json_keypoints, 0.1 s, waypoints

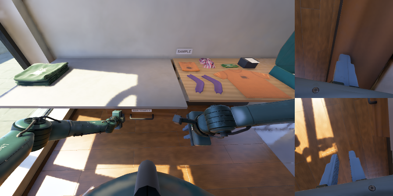R 371 -166 911, 37 9 -92, 93 0 37, 21. L 634 176 712, 81 -12 -57, 58 0 82, 0. Base. Head 0 41. Camera 112 0 1337, 75 0 -66, 0 -100 0
{"right": {"points": [327.2, -177.2, 1021.7, 352.2, -165.8, 903.0, 390.5, -165.7, 918.3]}, "left": {"points": [536.4, 190.7, 780.6, 639.5, 176.3, 720.0, 627.9, 176.3, 703.6]}, "base": [0.0, 0.0, 0.000], "head": [-0.001, 0.722]}

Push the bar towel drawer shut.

{"right": {"points": [327.5, -176.3, 1021.0, 352.8, -165.0, 902.4, 391.1, -165.0, 917.8]}, "left": {"points": [536.3, 190.5, 780.7, 639.6, 177.8, 720.0, 627.9, 177.7, 703.6]}, "base": [0.2, -0.4, 0.000], "head": [-0.001, 0.735]}
